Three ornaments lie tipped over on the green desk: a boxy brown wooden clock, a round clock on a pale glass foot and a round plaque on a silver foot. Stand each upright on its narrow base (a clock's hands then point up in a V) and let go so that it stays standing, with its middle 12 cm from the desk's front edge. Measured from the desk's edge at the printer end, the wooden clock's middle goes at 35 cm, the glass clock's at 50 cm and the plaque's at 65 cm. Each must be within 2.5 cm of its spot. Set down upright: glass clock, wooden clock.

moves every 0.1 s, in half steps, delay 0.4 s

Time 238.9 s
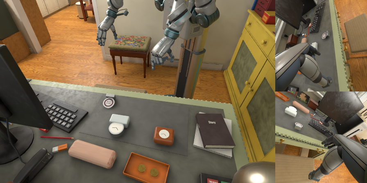C541 R450604493500600500439500421093t515490622i521603619m504605623r487605619l472601598e513511567 L522605421525597502593476527052t515501622i515405621m506464587r491468578l482468570e559512495

L421558501494526507500e467536459
L419554498492524507500
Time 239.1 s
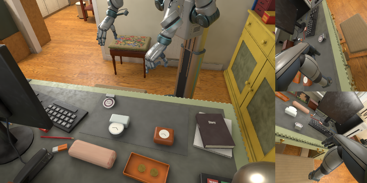C541 R450604493500600500439500421093t515490622i521603619m504605623r487605619l472601598e513511567 L515611421525597498595475517052t515501622i515405621m506464587r491468578l482468570e558513490

L417554496491522510500
L416552495489520511500
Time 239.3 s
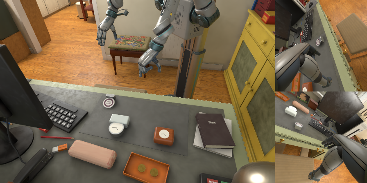C541 R450604493500600500439500421093t515490622i521603619m504605623r487605619l472601598e513511567 L506618422524597494597476507052t515501622i515405621m506464587r491468578l482468570e554516485

L417548492488518513500
L415546491487516516500e473552470
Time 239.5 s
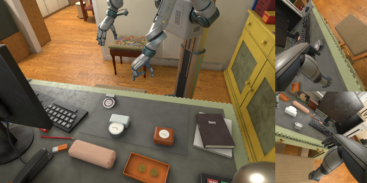C541 R450604493500600500439500421093t515490622i521603619m504605623r487605619l472601598e513511567 L498624422521597489598478498052t515501622i515405621m506464587r491468578l482468570e550520481

L413542487485514517500
L411540486485514517500
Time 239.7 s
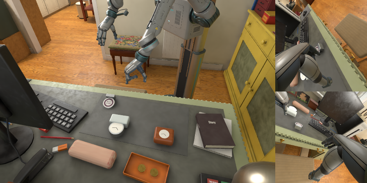C541 R450604493500600500439500421093t515490622i521603619m504605623r487605619l472601598e513511567 L488630421517597485598482490052t515501622i515405621m506464587r491468578l482468570e546525477

L411536486485512517500
L421530484485508517500
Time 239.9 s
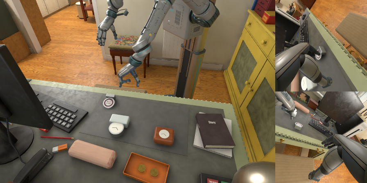C541 R450604493500600500439500421093t515490622i521603619m504605623r487605619l472601598e513511567 L479636420511597479598486485052t515501622i515405621m506464587r491468578l482468570e543530473

L436522485487504516500
L460512490492502512500
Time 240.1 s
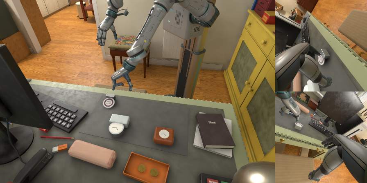C541 R450604493500600500439500421093t515490622i521603619m504605623r487605619l472601598e513511567 L469640418504596474597490480052t515501622i515405621m506464587r491468578l482468570e540537470

L483504494
hold
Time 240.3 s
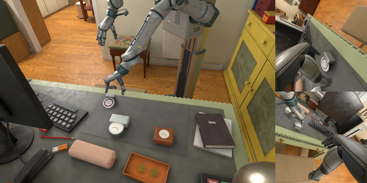C541 R450604493500600500439500421093t515490622i521603619m504605623r487605619l472601598e513511567 L459644417497595469597495476052t515501622i515405621m506464587r491468578l482468570e537544467

L500498500498500501500
hold
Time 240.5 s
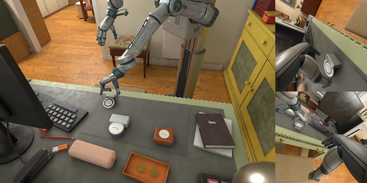C541 R450604493500600501439500421093t515490622i521603619m504605623r487605619l472601598e513511567 L453647415492593465597499475052t515501622i515405621m506464587r491468578l482468570e536550465

hold
L500510494
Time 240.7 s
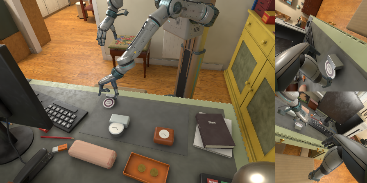C541 R450604493500600500439500421093t515490622i521603619m504605623r487605619l472601598e513511567 L452647415491593464597500475052t515501622i515405621m506464587r491468578l482468570e535552464

L503526486
L504540483e497534486
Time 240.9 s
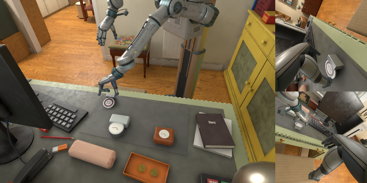C541 R450604493500600500439500421093t515490622i521603619m504605623r487605619l472601598e513511567 L452647415491593464597500475052t515501622i515405621m506464587r491468578l482468570e536552464

L504544488500502500500e494538485
L502538493e497532488
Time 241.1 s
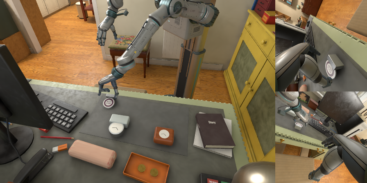C541 R450604493500600500439500421093t515490622i521603619m504605623r487605619l472601598e513511567 L452647414491593463597500475052t515501622i515405621m506464587r491468578l482468570e536552464

L499526498e499522492
L500514500e499512496
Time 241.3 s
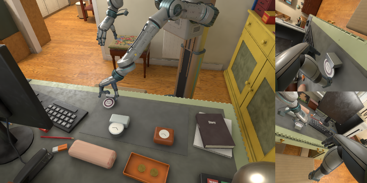C541 R450604493500600500439500421093t515490622i521603619m504605623r487605619l472601598e513511567 L452650413491593463597500475052t515501622i515405621m506464587r491468578l482468570e535554463

L500510500
hold
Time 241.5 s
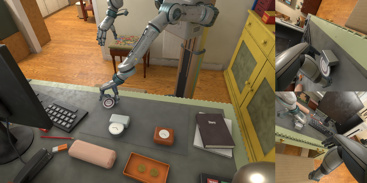C541 R450604493500600500439500421093t515490622i521603619m504605623r487605619l472601598e513511567 L452655412491593464597499474052t515501622i515405621m506464587r491468578l482468570e535558461

Lt502499500
Li500501500
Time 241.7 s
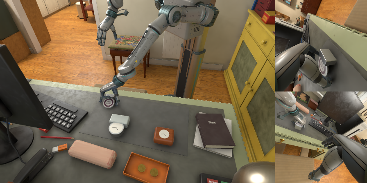C541 R450604493500600500439500421093t515490622i521603619m504605623r487605619l472601598e513511567 L452657412491593463597499474052t514502622i515405621m506464587r491468578l482468570e535560461

L502506499t501495500i500505501
L504500500i500504501
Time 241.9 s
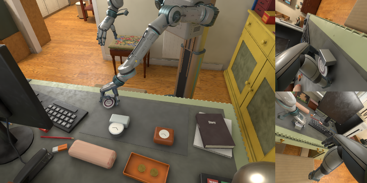C541 R450604493500600500439500421093t515490622i521603619m504605623r487605619l472601598e513511567 L452657412491593463597499474052t514502622i515405621m506464587r491468578l482468570e535561461

Lt502495500i500501500
L500498500t502495500i500502500
Li500504501
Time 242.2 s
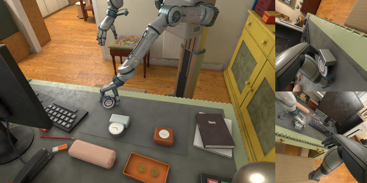C541 R450604493500600500439500421093t515490622i521603619m504605623r487605619l472601598e513511567 L452657412491592463597499474052t514502622i515405621m506464587r491468578l482468570e534561461

Lt501496500i500503500
Lt500496500i500505501
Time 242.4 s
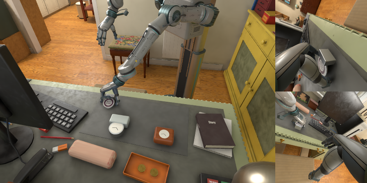C541 R450604493500600500439500421093t515490622i521603619m504605623r487605619l472601598e513511567 L453657412491593463597499474048t513499622i515408622m506464587r491468578l482468570e535560461

Li500506500
Lt501497500
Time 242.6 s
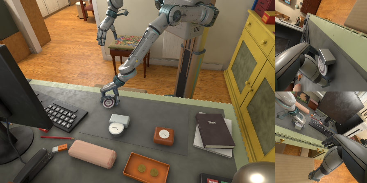C541 R450604493500600501439500421093t515490622i521603619m504605623r487605619l472601598e513511567 L453657412491593463597499474046t514497622i515408622m506464587r491468578l482468570e535560460

Lt501500500i500501500
Lt501494501i500505501m500500498r500501498l501500499
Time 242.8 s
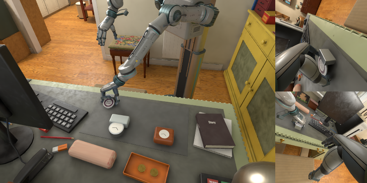C541 R450604493500600500439500421093t515490622i521603619m504605623r487605619l472601598e513511567 L453657412491593463597499474043t515496622i515411622m506464587r491468578l482468570e535560460

Lt501489500i501509501m500502496r500501496l501501496
Lt501488500i501512501m500502496l502501496
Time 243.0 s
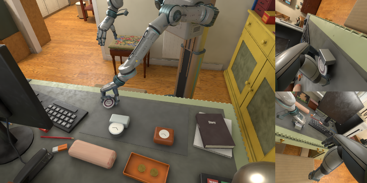C541 R450604493500600500439500421093t515490622i521603619m504605623r487605619l472601598e513511567 L453657412491593464597500474040t514494622i515413623m506464587r491468578l482468570e535559460

Lt501486499i501514500m500502496r500501496l502501496
Lm500502496r500501496l502500496
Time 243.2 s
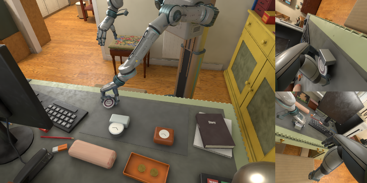C541 R450604493500600500439500421093t515490622i521603619m504605623r487605619l472601598e513511567 L453657412491593464597500474040t515494622i515414622m506464587r491468578l482468570e535559460

Lt500487499i500513500m500502496r500501496l501501496
L500498500i500512500m500501496r500501496l501501496
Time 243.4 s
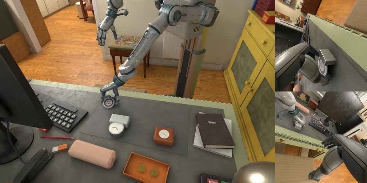C541 R450604493500600500439500421093t515490622i521603619m504605623r487605619l472601598e513511567 L453656412491593463597500474039t515493622i515415623m506464585r491469577l482468569e535559460

L500494500m501501496r500501496l500501496
L500490500t501488499i501511500m501501496r500501496
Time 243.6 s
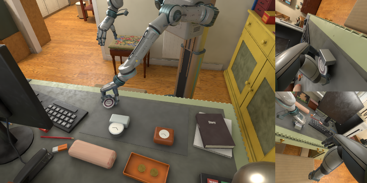C541 R450604493500600500439500421093t515490622i521603619m504605623r487605619l472601598e513511567 L453656412491593463597500474037t515493622i516415623m506466583r491469575l483469566e535559460

L501486502m501501496r500501496l500500497
L501482502m500501496r500501496
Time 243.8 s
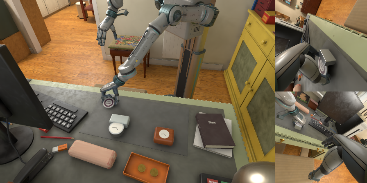C541 R450604493500600500439500421093t515490622i521603619m504605623r487605619l472601598e513511567 L453656412491593463597500474036t515493622i515416623m506467580r492470573l483469563e535559460

L499480503496500501500r500500496l501499498
L501480502489500504500m500500497
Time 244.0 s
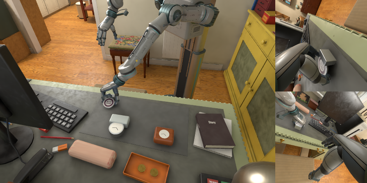C541 R450604493500600500439500421093t515490622i521603619m504605623r487605619l472601598e513511567 L453656412491593464597499474036t514493622i515416623m506467578r492471571l484470561e535559460

L503484501483498505500
L503486503483498505500m500499498r500500497
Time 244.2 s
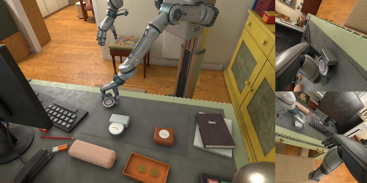C541 R450604493500600500439500421093t515490622i521603619m504605623r487605619l472601598e513511567 L453655412491593464597500474036t515493622i515416623m507468576r492471568l483470559e535558461

L509498512485500500500e561500426
L506490509481500501500e574520410
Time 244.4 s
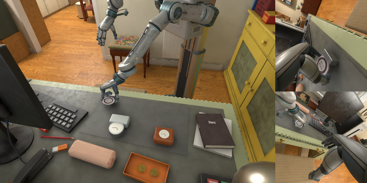C541 R450604493500600500439500421093t515490622i521603619m504605623r487605619l472601598e513511567 L453653412490592462597500474035t515493622i516416623m507469573r492472567l483470558e536556461

L500476500474500506500
L497466499468498511500
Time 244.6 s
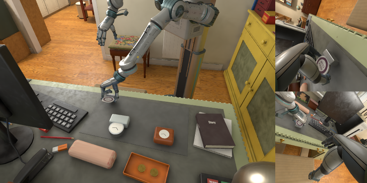C541 R450604493500600500439500421093t515490622i521603619m504605623r487605619l472601598e513511567 L453651412489589456597500475035t515493622i516416623m507469572r492471566l484469557e538553459

L504474505466500511500
L510484504465500510500
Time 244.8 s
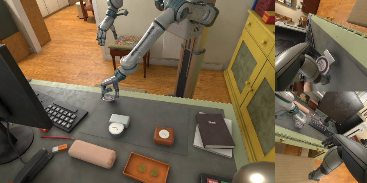C541 R450604493500600500439500421093t515490622i521603619m504605623r487605619l472601598e513511567 L454650413488586451597499475036t515493622i516416623m507468571r492472565l484469556e544552452

L516496502467500509500
L516506502467500509500
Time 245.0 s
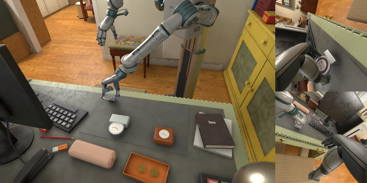C541 R450604493500600501439500421093t515490622i521603619m504605623r487605619l472601598e513511567 L454648413487582444597498475036t515492622i516416623m507468571r492472565l484469556e551555444

L514508503465498510500
L512506504466498507500e483518507
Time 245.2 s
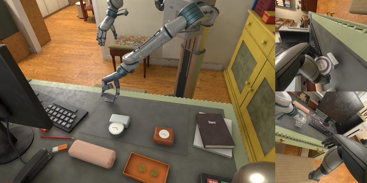C541 R450604493500600500439500421093t515490622i521603619m504605623r487605619l472601598e513511567 L454644413484573433597499476036t515492622i516416623m507468571r492472565l484469556e555557440

L508504503478500504500e489512504
L503500501
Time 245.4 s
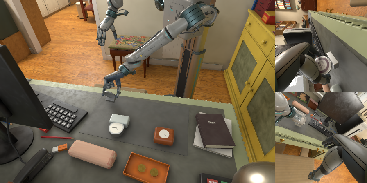C541 R450604493500600500439500421093t515490622i521603619m504605623r487605619l472601598e513511567 L456643413482564425597500477036t515492622i516416623m507468571r492472565l484469556e556557440

Lt499489499m500500499l500500501
hold
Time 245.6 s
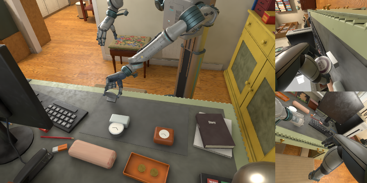C541 R450604493500600501439500421093t515490622i521603619m504605623r487605619l472601598e513511567 L457644413481553417597500477036t515492622i516416623m507468571r492472565l484469556e555559440

L500500500498500501500
L498512501488500503500
